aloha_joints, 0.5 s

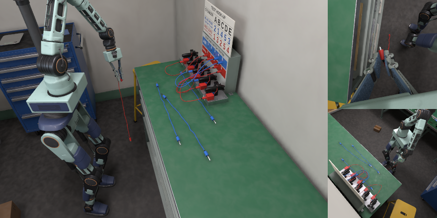R joints -74 29 -15 125 -11 32 119, 262 290 939, 16 -18 -97, -75 -66 0, 11. Torso joints 428. Base. Camera 669 -1027 1772, -8 76 -64, 100 6 -6
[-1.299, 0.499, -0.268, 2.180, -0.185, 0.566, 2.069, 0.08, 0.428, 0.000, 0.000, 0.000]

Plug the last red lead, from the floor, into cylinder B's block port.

[-1.299, 0.499, -0.268, 2.180, -0.185, 0.566, 2.068, 0.00, 0.429, 0.000, 0.000, 0.000]
